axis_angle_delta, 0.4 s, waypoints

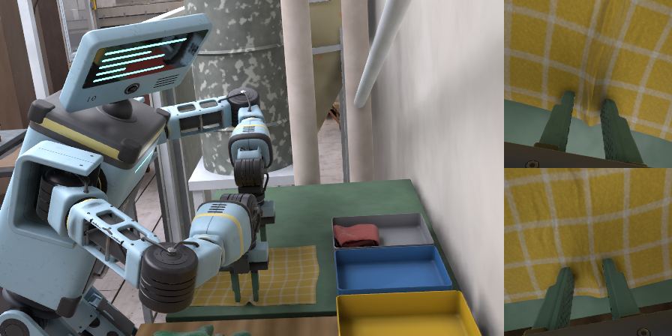R 406 -160 14, 0 1 -100, 100 0 0, 30. L 407 96 14, 0 0 -100, -100 -1 0, 28. Base. Camera 599 -1442 720, -11 95 -30, 99 9 -9

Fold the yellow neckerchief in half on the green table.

right position: 0.0 -0.5 -0.2; rotation: -0.34 0.94 0.04 0.7; gripper: 1.1
left position: -0.1 -0.3 -0.2; rotation: -0.48 0.87 0.10 0.2; gripper: 0.8
base: 0.0 0.0 0.0
